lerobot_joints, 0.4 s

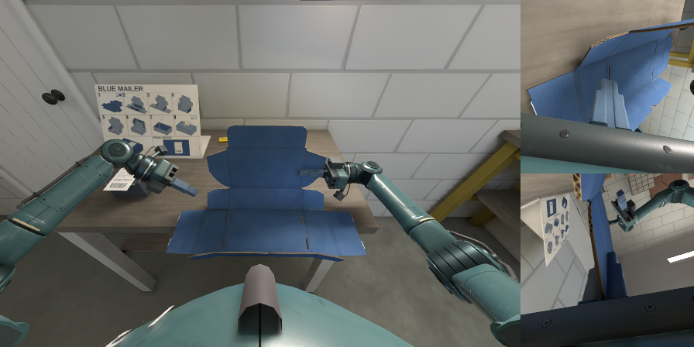R joints 40 30 -34 60 135 -80 94, 537 -132 964, 1 100 3, -99 1 13, 2. L joints 40 49 -37 88 103 -80 5, 480 203 932, 0 -74 -67, -29 -65 71, 0. Torso joints 417. Base. Head 0 43. Camera 112 0 1350, 73 0 -68, 0 -100 0
{"right_j1.pos": 39.5, "right_j2.pos": 30.0, "right_j3.pos": -33.5, "right_j4.pos": 59.7, "right_j5.pos": 134.6, "right_j6.pos": -80.1, "right_j7.pos": 93.6, "right_grip.pos": 2, "left_j1.pos": 39.8, "left_j2.pos": 48.8, "left_j3.pos": -37.1, "left_j4.pos": 88.4, "left_j5.pos": 103.0, "left_j6.pos": -80.0, "left_j7.pos": 5.0, "left_grip.pos": 0, "t1.pos": 417.0, "forward.pos": 0.0, "left.pos": 0.0, "turn_left.pos": 0.0, "pan.pos": -0.1, "tilt.pos": 43.0}

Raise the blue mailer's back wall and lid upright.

{"right_j1.pos": 39.9, "right_j2.pos": 30.5, "right_j3.pos": -34.4, "right_j4.pos": 60.3, "right_j5.pos": 133.2, "right_j6.pos": -79.8, "right_j7.pos": 93.9, "right_grip.pos": 0, "left_j1.pos": 47.2, "left_j2.pos": 34.6, "left_j3.pos": -38.3, "left_j4.pos": 59.6, "left_j5.pos": 105.6, "left_j6.pos": -82.2, "left_j7.pos": 5.6, "left_grip.pos": 0, "t1.pos": 416.8, "forward.pos": 0.1, "left.pos": 0.0, "turn_left.pos": 0.0, "pan.pos": 0.0, "tilt.pos": 42.9}
